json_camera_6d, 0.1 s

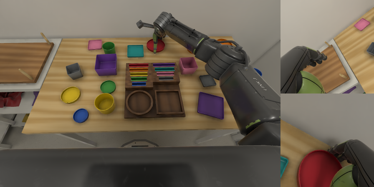R 93 -296 730, -1 46 89, 14 -88 46, 96, tips 15 -15 122, 21 107 124, 4 105 125, -12 101 122, -28 101 104. L -479 -128 275, 0 49 87, 1 87 -49, 96, tips 15 12 123, 21 -106 124, 4 -106 125, -13 -107 122, -28 -104 102. Base. Head -1 61. Camera 506, 0 -49 -87
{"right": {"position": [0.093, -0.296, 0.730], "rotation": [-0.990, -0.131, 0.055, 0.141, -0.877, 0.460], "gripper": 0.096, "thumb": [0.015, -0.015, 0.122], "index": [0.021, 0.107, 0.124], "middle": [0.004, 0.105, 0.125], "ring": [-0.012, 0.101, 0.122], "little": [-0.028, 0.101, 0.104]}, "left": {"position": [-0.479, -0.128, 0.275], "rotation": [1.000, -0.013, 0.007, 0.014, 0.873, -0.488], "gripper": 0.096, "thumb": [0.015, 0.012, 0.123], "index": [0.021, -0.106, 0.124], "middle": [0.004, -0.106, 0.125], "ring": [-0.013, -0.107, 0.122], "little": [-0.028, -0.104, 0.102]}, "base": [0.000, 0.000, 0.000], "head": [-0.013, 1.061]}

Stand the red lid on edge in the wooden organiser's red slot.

{"right": {"position": [0.090, -0.300, 0.710], "rotation": [-0.996, -0.065, 0.063, 0.086, -0.894, 0.440], "gripper": 0.091, "thumb": [0.015, -0.006, 0.125], "index": [0.021, 0.104, 0.125], "middle": [0.004, 0.102, 0.126], "ring": [-0.013, 0.101, 0.121], "little": [-0.028, 0.101, 0.104]}, "left": {"position": [-0.479, -0.129, 0.276], "rotation": [1.000, -0.012, 0.008, 0.014, 0.873, -0.488], "gripper": 0.096, "thumb": [0.015, 0.012, 0.123], "index": [0.021, -0.106, 0.124], "middle": [0.004, -0.106, 0.125], "ring": [-0.013, -0.107, 0.122], "little": [-0.028, -0.104, 0.102]}, "base": [0.000, 0.000, 0.000], "head": [-0.011, 1.060]}
